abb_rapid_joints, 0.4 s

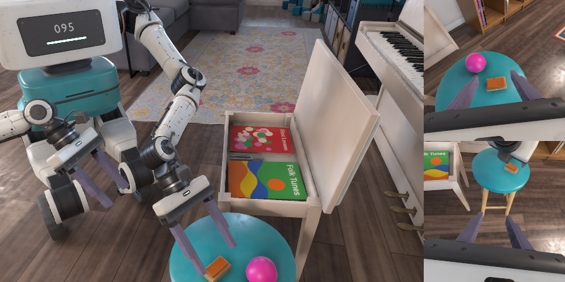R joints 47 37 -71 126 -150 74 -134, 443 -32 557, 51 36 -78, 58 -82 0, 60. L joints 60 8 -72 59 17 -65 -112, 714 89 518, 69 13 -71, 17 -99 -1, 84. Torso joints 58. Camera 1058 -162 1106, -68 47 -56, 57 82 0
T_ROB_R: MoveAbsJ [47.4,37.0,-71.5,126.1,-149.6,74.0,-134.0], vmax, fine, tool0;
T_ROB_R: g_MoveTo 59.8;
T_ROB_L: MoveAbsJ [60.4,8.2,-72.2,59.4,17.1,-64.9,-111.5], vmax, fine, tool0;
T_ROB_L: g_MoveTo 83.5;
Set_torso [58.4];

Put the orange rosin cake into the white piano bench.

T_ROB_L: MoveAbsJ [59.5,8.0,-72.5,58.5,16.1,-63.3,-110.5], vmax, fine, tool0;
